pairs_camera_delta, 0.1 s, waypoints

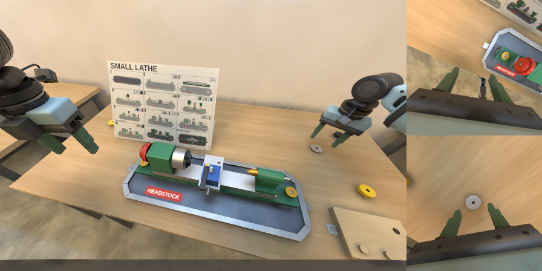R 457 15 519, -1 68 73, -77 -47 43, 60. L -297 29 319, 0 68 73, 100 0 0, 69. Base. Head 0 46. Camera 443, 0 -69 -72

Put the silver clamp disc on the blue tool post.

R: position x=+0 y=+15 z=+12 rotation rx=+0.0 ry=-0.1 rz=+0.1 | L: position x=+0 y=+0 z=-1 rotation rx=-0.1 ry=+0.4 rz=-0.1 | base forward=+0 left=+0 turn_left=+0.0 | head pan=-0.6 tilt=+0.0
